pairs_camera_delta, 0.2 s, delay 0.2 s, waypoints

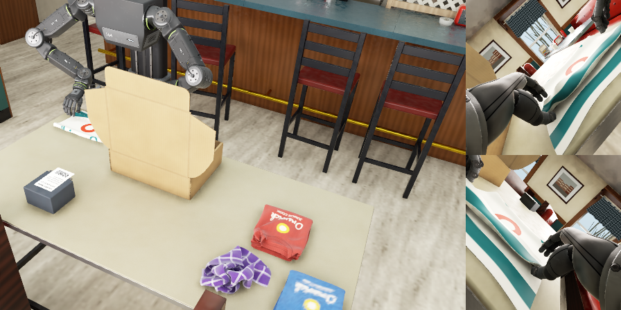R -739 -192 1907, -14 98 16, -9 14 -99, 30, tips 13 18 105, 18 60 106, 3 61 105, -11 61 102, -24 62 92. L -519 -130 1853, -36 91 22, 53 0 85, 31, tips 14 -17 105, 17 -61 105, 3 -61 105, -11 -61 102, -23 -63 92. Base. Camera 1031, 9 -81 -58

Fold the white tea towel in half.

R: position x=+15 y=-16 z=+25 rotation rx=+8.2 ry=+0.5 rz=-0.7 grip=+12 thumb thumb_x=-2 thumb_y=-11 thumb_z=+0 index index_x=+0 index_y=+1 index_z=+0 middle middle_x=+0 middle_y=+0 middle_z=+0 little little_x=+0 little_y=+0 little_z=+0 | L: position x=+10 y=-17 z=+25 rotation rx=+8.9 ry=+6.6 rz=-4.9 grip=+10 thumb thumb_x=-2 thumb_y=+9 thumb_z=+1 index index_x=+0 index_y=-1 index_z=+0 middle middle_x=+0 middle_y=-1 middle_z=+0 little little_x=+0 little_y=+0 little_z=+0 | base forward=+0 left=+0 turn_left=+0.0
